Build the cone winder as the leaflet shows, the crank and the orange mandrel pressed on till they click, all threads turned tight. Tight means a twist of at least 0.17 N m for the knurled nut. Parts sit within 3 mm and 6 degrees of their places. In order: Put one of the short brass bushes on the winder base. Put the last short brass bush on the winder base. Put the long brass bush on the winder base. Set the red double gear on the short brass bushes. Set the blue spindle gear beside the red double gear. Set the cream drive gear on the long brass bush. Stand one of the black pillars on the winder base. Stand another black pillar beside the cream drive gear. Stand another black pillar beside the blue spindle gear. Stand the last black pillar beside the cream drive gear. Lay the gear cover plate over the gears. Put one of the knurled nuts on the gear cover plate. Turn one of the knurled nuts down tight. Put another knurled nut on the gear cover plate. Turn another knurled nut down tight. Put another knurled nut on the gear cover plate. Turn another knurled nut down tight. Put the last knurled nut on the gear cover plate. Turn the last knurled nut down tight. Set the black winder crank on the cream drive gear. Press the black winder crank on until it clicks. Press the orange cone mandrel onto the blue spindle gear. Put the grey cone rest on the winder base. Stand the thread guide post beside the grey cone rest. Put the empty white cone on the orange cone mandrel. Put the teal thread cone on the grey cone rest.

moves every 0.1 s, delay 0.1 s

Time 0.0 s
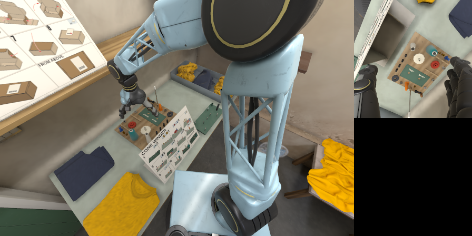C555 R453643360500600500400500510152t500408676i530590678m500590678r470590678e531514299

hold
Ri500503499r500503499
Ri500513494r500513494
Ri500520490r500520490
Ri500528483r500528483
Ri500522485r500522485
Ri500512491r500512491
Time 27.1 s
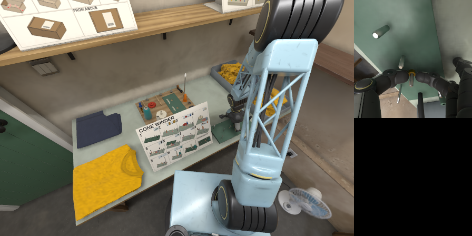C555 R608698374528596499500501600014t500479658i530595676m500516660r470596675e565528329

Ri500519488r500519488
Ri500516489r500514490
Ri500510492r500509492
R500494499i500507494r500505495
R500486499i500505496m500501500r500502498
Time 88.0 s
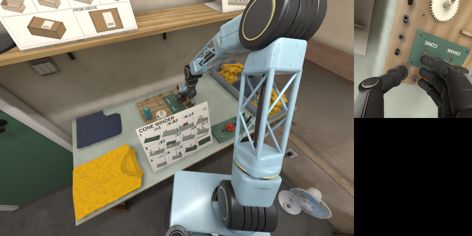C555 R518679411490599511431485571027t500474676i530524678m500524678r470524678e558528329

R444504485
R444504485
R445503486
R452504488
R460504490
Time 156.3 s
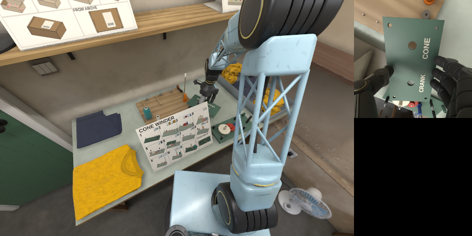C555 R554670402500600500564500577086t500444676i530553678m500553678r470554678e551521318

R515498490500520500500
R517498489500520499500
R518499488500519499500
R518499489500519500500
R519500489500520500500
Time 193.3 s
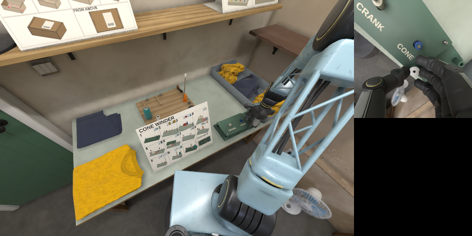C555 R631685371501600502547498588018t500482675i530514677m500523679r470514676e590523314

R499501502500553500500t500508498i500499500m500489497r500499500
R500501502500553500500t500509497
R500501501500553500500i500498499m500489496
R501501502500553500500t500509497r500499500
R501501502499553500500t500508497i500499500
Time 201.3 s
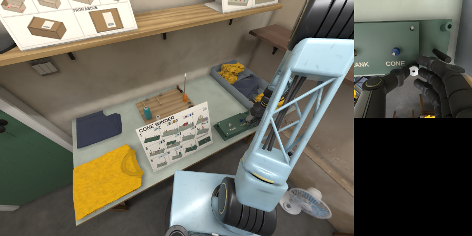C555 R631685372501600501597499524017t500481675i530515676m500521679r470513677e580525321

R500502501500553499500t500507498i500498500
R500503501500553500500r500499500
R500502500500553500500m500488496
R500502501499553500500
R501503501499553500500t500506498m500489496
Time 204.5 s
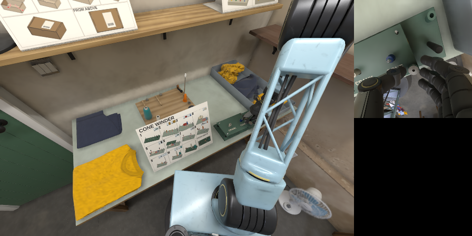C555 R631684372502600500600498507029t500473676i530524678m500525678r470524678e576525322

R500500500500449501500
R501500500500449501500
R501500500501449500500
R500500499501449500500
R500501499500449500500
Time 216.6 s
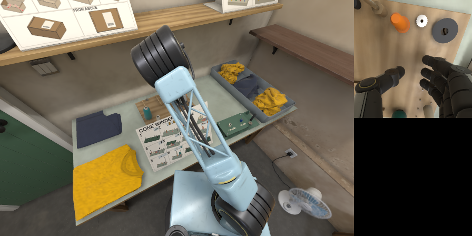C555 R503686419500600500557500418035t500470675i530528678m500528678r470528678e494548326

R446503518500489500500
R446503519501489501500e482523506
R447503519501489501500
R446504518501489501500
R446504519501489501500
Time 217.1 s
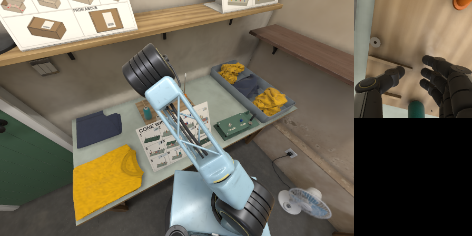C555 R475688429500600500572500431035t500470675i530528678m500528678r470528678e484560329

R448504518501489501500
R454504516500491501500
R462505513500492501500
R472505510501494502500
R480504507501496502500
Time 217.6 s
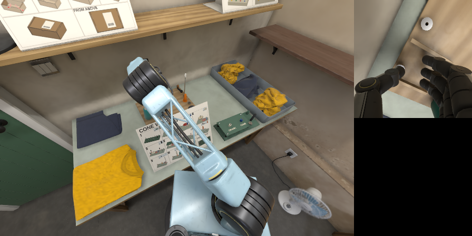C555 R450690437500600500583500445035t500470675i530528678m500528678r470528678e478576335

R488504504
R493503503
hold
R500500501
R501501500500499500500
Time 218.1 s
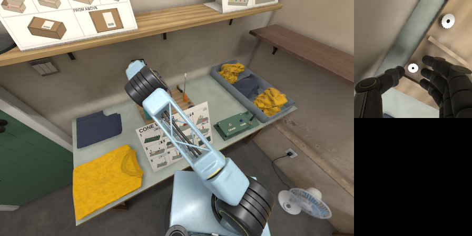C555 R443692440499600501585502448035t500470675i530528678m500528678r470528678e478580337

hold
hold
R500506499
R500512499501501500500
R500512499
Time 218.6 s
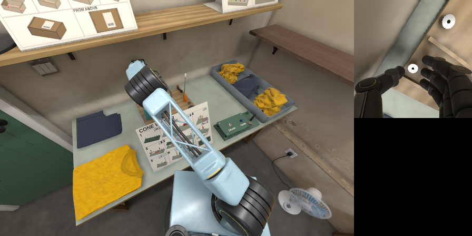C555 R443693440499600501586502449035t500470675i530528678m500528678r470528678e477581337

R500506499
hold
hold
Rt500501500i500498500m500499500r500499500
Rt500504500i500495500m500496500r500495500
Rt500508500i500491500m500492500r500492500
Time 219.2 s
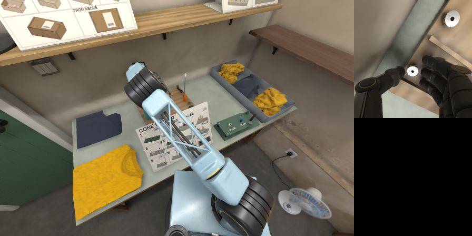C555 R443696439499600502585502448035t500470675i530528678m500528678r470528678e477582337

Rt500510500i500495500m500491500r500496500
Rt500504500i500495500m500496500r500495500
Rt500499500i500499500m500501500r500499500
Rt500501500i500499500m500499500
Rt500504498i500498499m500497499r500499499
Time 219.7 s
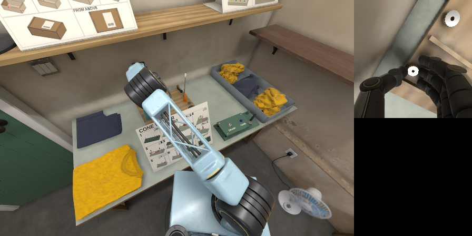C555 R443696439499600502585502448022t500476676i530520678m500522678r470521678e477582337

Rm500497499
R500497500t500505498i500498499m500497499r500498499
R501493500t500503499m500496499r500499500
R504484499
R508479498500499500500
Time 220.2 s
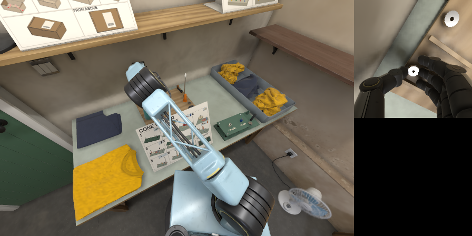C555 R443695439499600502585502448021t500478675i530518677m500522678r470519677e477581336

R513480496500493500500
R517486495499487500500
R522491494499483500500
R524492494500481500500
R525494493500480500500e512480497
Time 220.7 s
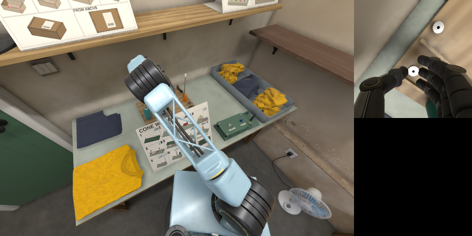C555 R450687437498600501592502462021t500478675i530518677m500522678r470519677e481572335

R525495492500480500500e512482497
R526497493499480500500
R526497493499480500500
R526497493500481500500
R525498492500481500500
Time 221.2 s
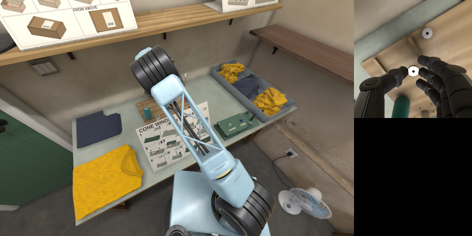C555 R463685434498600500600502498021t500478675i530518677m500522678r470519677e489561334

R525498493500480500500
R526498493500480499500
R526498492500481499500
R525498493499481500500
R525499493499480500500t500502500m500495499
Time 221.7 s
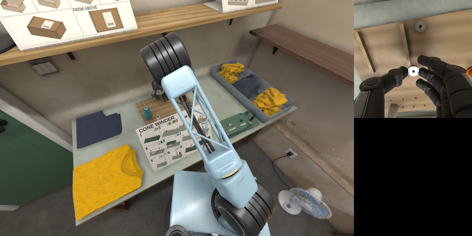C555 R477684429498600500595501532021t500478675i530518677m500522678r470519677e498553334

R526498493500480500500
R525497492500481500500
R525498493500481500500t500503499
R526499493499480500500i500499500
R526498493499480500500
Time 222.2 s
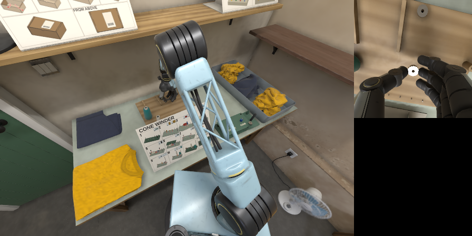C555 R490683426498600499577502564021t500477675i530518677m500521678r470519677e508546334

R526498493500481500500
R525499492500481500500
R525498493500481500500
R525498493499480500500
R526499493499480500500
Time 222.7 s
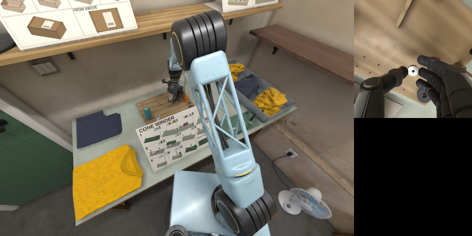C555 R503682422499600499550502587021t500477675i530517677m500521678r470519677e519541334

R525498493500481500500
R526498492500481500500
R525498492500480500500
R526498493500480500500
R524499494500482500500
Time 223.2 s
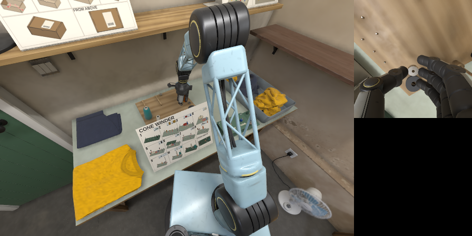C555 R516682418500600498516502599021t500477675i530517677m500521678r470519677e529536334

R515499496499489500500
hold
hold
R500500500500500500500
hold
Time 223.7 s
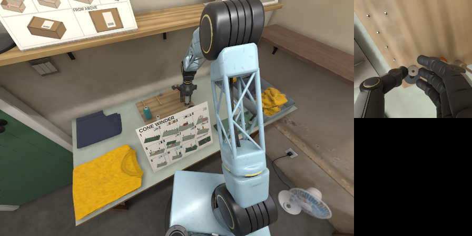C555 R522682416500600498499502600021t500477675i530517677m500521678r470519677e535534333

hold
R510499497500492500500
R520499494500484500500
R527498492501481500500m500495498
R526498493500480500500
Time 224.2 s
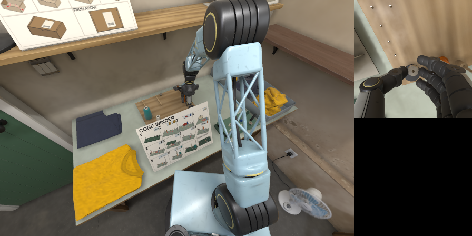C555 R527681415500600498488502599021t500477675i530517677m500521678r470519677e538533333

R525498493500480500500
R526498493500480500500
R526499492500481500500
R525498492500481500500
R525498493500480500500
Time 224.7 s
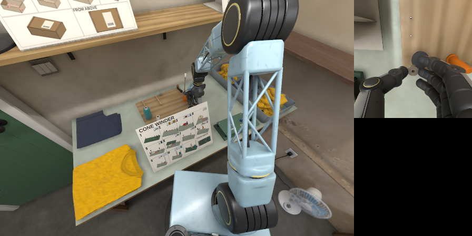C555 R540681411501600499454502589021t500477675i530517677m500521678r470519677e548530331

R525498493499480500500
R525499492499481500500
R525499491500481500500
R524498489500480500500
R524498489500480500500
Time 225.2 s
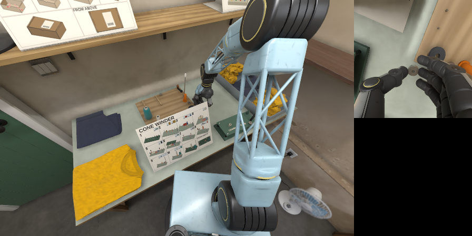C555 R553680407501600499426502567021t500477675i530517677m500521678r470519677e559527328

R523499487500481500500e515494491
R522499486500481500500e514493490
R521498484500480500500
R520498483500480500500
R519498481499481500500
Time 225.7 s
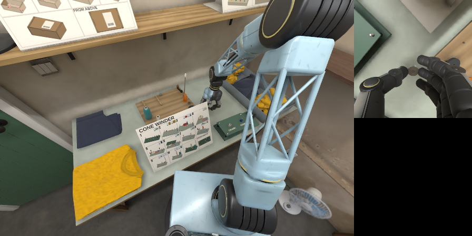C555 R564680400502600500407502536021t500477675i530517677m500521678r470519677e568524323

R518499481499481500500
R516499480500481500500
R516498478500480500500
R513498477500480500500
R513499477500480500500
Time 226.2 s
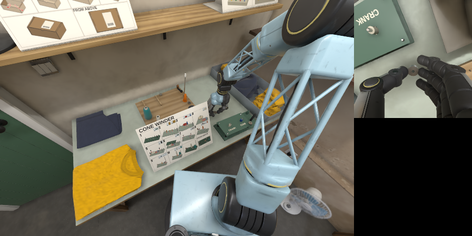C555 R573679389502600500400502501021t500477675i530517677m500521678r470519677e575521316

R512499476500481500500
R511499476500481500500
R510498476499481500500
R510499476499480500500
R510499476500480500500
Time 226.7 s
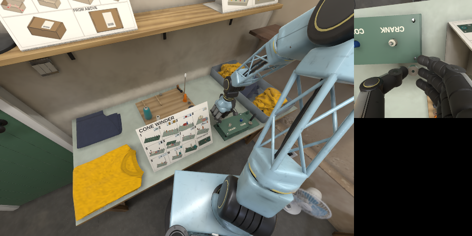C555 R579678377502600501406502466021t500477675i530517677m500521678r470519677e580517307

R510499476500481501500
R510499475499481500500
R511499475499480500500
R510499476500480500500
R510500476500481501500
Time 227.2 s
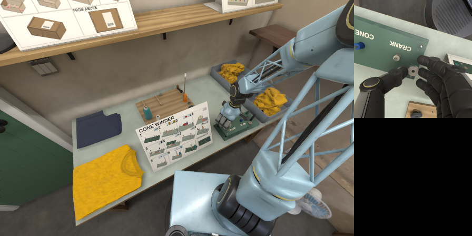C555 R584678364502600501424502435021t500477675i530517677m500521678r470519677e584514298

R508501479500484500500
R507502483500487500500
R505503487500490500500
R504504489499494500500
R503504494
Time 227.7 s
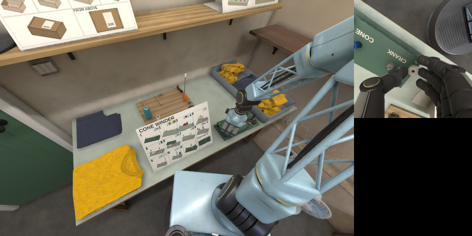C555 R588679354501600502444502417021t500477675i530517677m500521678r470519677e587512291

R501504498500499500500
hold
R500501500
hold
hold
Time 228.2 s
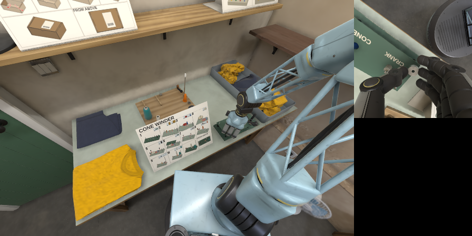C555 R589680353501600501447502415021t500477675i530517677m500521678r470519677e588512292

R499503500t500504499m500495498r500499500
R499507500500501500500t500506499i500498500m500494498r500498500
R499507500
R499505500m500493498r500498500
R499504500t500507498i500498500m500492498r500498500
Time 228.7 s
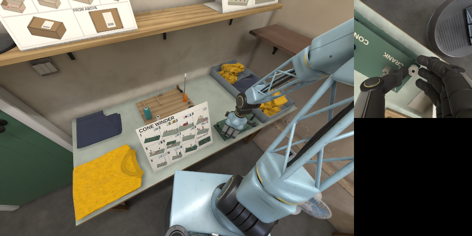C555 R588682353501600501446502416020t500478676i530516677m500521678r470517677e589513294

R500504500
R501504500
R500504500m500490497r500499499
R500503500
R500502500500504500500
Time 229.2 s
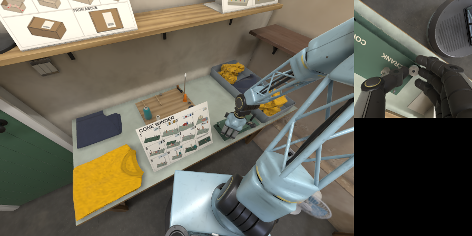C555 R588685353501600501446502416020t500479676i530514677m500521678r470515677e590514296

R501501499500523501500
R502502499499543501500
R502501499498555502500
R501501500498558502500
R501501499499557501500
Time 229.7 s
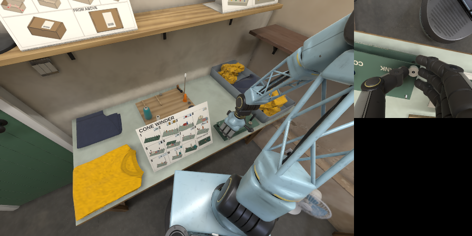C555 R589685353499600500412500453019t500479675i530514677m500521678r470515676e586514298

R500501499500555500500
R500501499500555500500
R500501499500555500500
R500501499499555500500
R500501499499555500500e478499507
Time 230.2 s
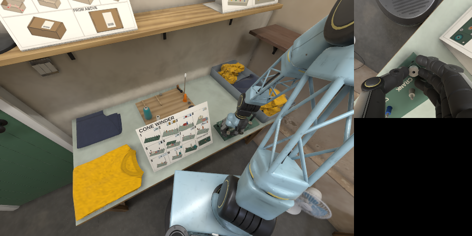C555 R589685352498600501413498549019t500479675i530514677m500521678r470515676e578513300

R500501500500555500500
R499501500500554499500
R499501500500554499500
R499501500500553500500
R500501500500553500500
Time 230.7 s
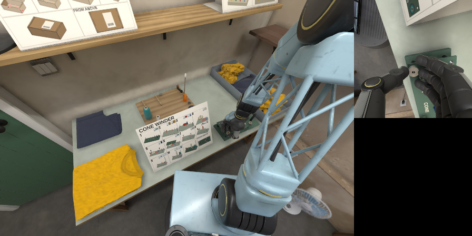C555 R589685352500600502492498600019t500479675i530514677m500521678r470515676e567513303

R500501500500552500500
R499501500499552500500
R500501500499553500500
R500501501500555499500
R500501501500555499500
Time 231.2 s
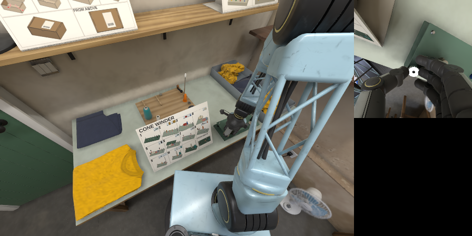C555 R588685352501600501576499565019t500479675i530514677m500521678r470515676e558514306

R500501501500555500500
R500501501500555500500
R500501501500555499500e471509511
R500501501499554499500
R501501501499554500500
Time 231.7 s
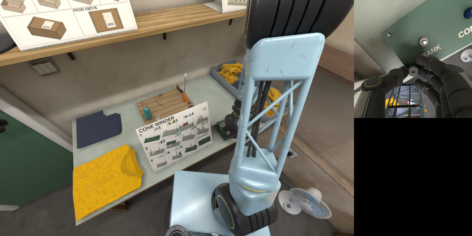C555 R588685353501600500596499472019t500479675i530514677m500521678r470515676e545517311

R501501500500555500500
R501501500500555499500
R501501500500555499500
R501501501500554500500e470516514
R501500500500541500500t500503499m500496499
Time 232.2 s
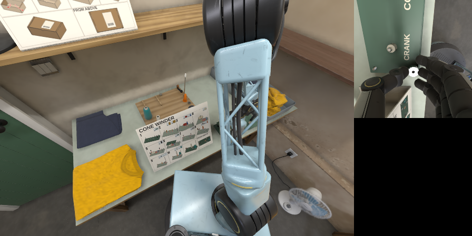C555 R589685353501600499530498405019t500479675i530514677m500521678r470515676e531523316

R501499500500520500500t500499500m500499500
R501498500i500501500m500501500r500501500
Rt500499500
Rt500499500i500502500m500501500r500502500
Rt500498500i500503500m500501499r500503500
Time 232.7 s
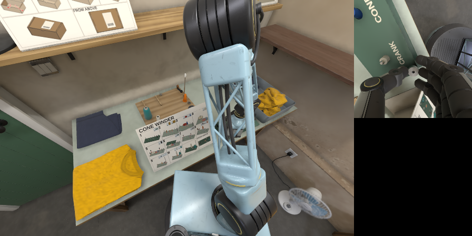C555 R589685353500600499493499400022t500477676i530515677m500523678r470516676e525526318

Rt500496500i500504500m500503499r500504500
Rt500497500
R500500500500496500500i500505500m500502500r500504501
R500500499500478500500i500505501m500500501r500504501
R499499499500459500500t500499500i500505501
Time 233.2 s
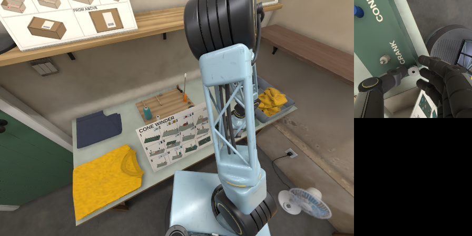C555 R589685353500600499499499400028t500474676i530520677m500525678r470520677e526526318

R499498499500448500500r500503501
R499498500500446500500
R500498500500445500500r500502501
R500498500500446500500i500501500
R500498499500446500500
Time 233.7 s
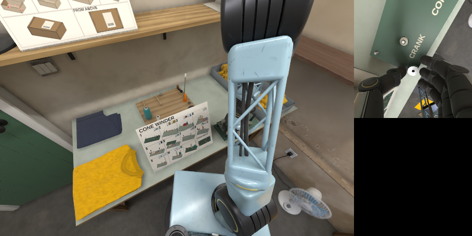C555 R588684353502600499580498440028t500473676i530524678m500525678r470524678e538519312

R499499499500446500500
R500498499500446501500
R500498499500447501500
R500499499500448501500
R500500499500449500500
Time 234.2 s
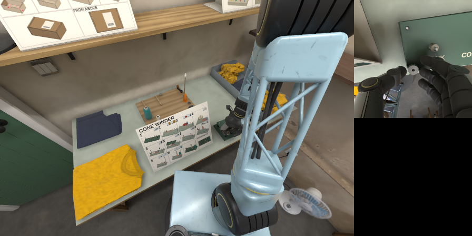C555 R588684352502600501595498532028t500473676i530524678m500525678r470524678e551514307

R501500499500449500500
R501500499500449501500
R501499500500448501500
R501499500500448500500
R500500500500448500500e516499495
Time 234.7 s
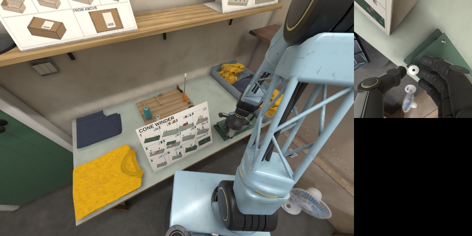C555 R588683352501600502530498595028t500473676i530524678m500525678r470524678e562513303

R501501500500449501500
R501500500500449501500
R501500500500448501500
R500501500501448500500
R501502501501448500500
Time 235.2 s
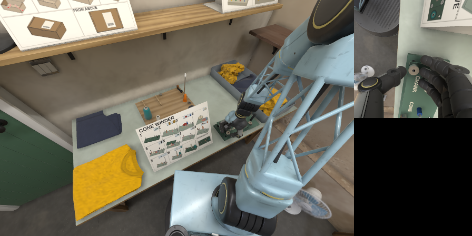C555 R589683352499600501441498581028t500473676i530524678m500525678r470524678e571512300

R501502501500447500500
R500501501500446500500e516502499
R500501501500446500500
R500501500500446500500
R500502501500446500500
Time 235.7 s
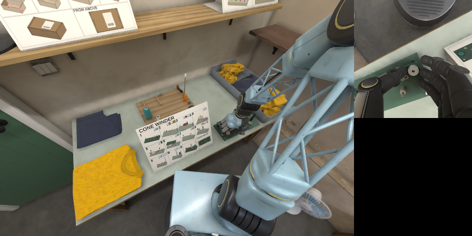C555 R589684353499600500400499497028t500473676i530524678m500525678r470524678e580513299

R500502501500446501500t500502500i500498500m500497500r500498500
R500501501500445501500t500505500i500495500m500494500r500495500
R501501501500449500500
R500501501500468500500t500505500i500495500m500499499r500495500
Rt500501500i500501500m500497499r500500499
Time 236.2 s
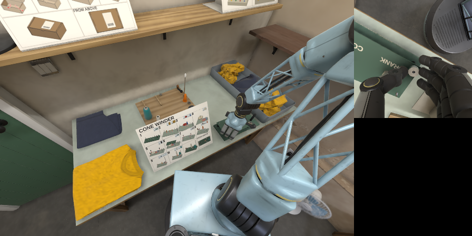C555 R589685353499600498444498417022t500477676i530520678m500523679r470520678e590515298

Rt500507497i500497499m500493498r500497499
R500500500t500516493i500493497m500487496r500493497
R500500500501505500500t500522490i500489496m500484495r500489496
R501500499500525500500m500484494e488498502
R500500498500546500500t500517493m500483495r500495499
